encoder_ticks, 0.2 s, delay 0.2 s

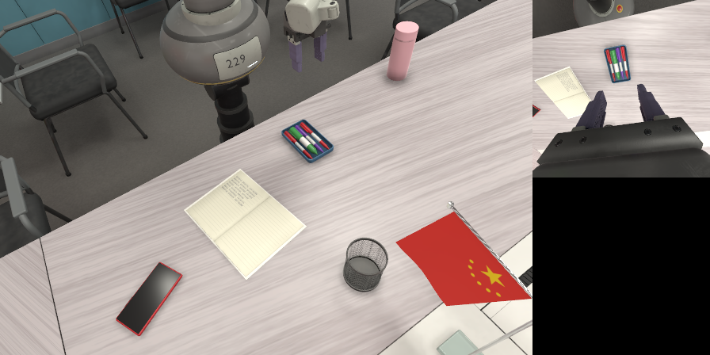R joints -21 27 -8 133 9 19 5, 372 81 273, 2 0 -100, 0 100 0, 56. Torso joints 264. Camera 955 -345 762, -56 25 -79, 53 84 -11
1814,2351,1958,3566,2151,2265,2105,56,264

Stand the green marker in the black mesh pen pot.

1902,2540,2034,3554,2168,2016,2063,23,264
